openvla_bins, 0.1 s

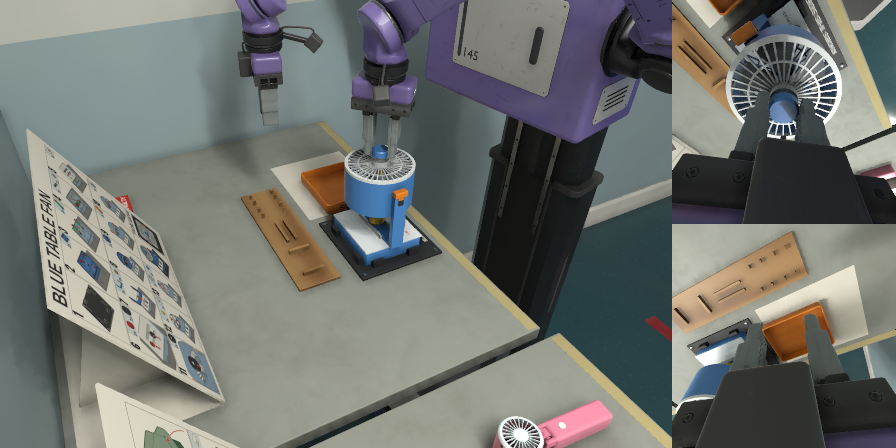R -124 -207 1023, 0 79 61, -21 -60 77, 40. L 76 -130 929, 0 79 61, 95 19 -25, 29. Base. Camera 668, 0 -79 -61

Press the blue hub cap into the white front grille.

128 128 128 128 128 128 109 129 129 129 128 128 128 52 128 128 128
